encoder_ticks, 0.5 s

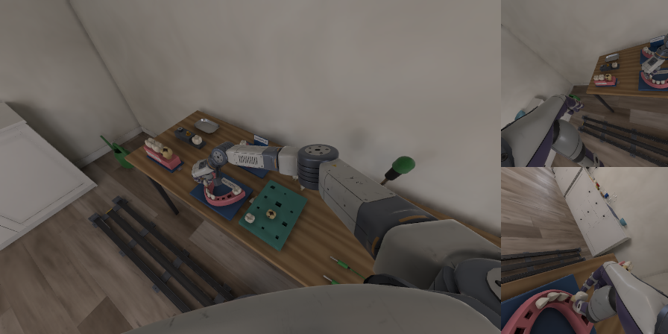R joints 67 6 -94 55 91 -35 -40, 615 96 105, 15 0 -99, 18 98 3, 5, tips 15 33 124, 16 60 125, 7 45 63, -10 43 56, -22 41 51. L joints -26 76 69 123 87 -97 20, 372 457 498, 0 0 -100, -100 0 0, 96, tips 15 12 123, 21 -106 124, 4 -106 125, -13 -107 122, -28 -104 102. Torso joints 797. Base. Head -11 50. Camera 126 -15 744, 64 -12 -76, -19 -98 0
2805,2113,981,2675,3086,1651,1587,5,15,33,124,16,60,125,7,45,63,-10,43,56,-22,41,51,1747,2913,2834,3443,3043,939,2270,96,15,12,123,21,-106,124,4,-106,125,-13,-107,122,-28,-104,102,797,0,0,2048,1922,2613

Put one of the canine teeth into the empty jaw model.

2792,2113,974,2672,3063,1678,1633,0,17,47,119,18,46,120,7,45,63,-11,43,56,-21,41,51,1747,2913,2834,3443,3043,939,2270,96,15,12,123,21,-106,124,4,-106,125,-13,-107,122,-28,-104,102,797,0,0,2048,1923,2613
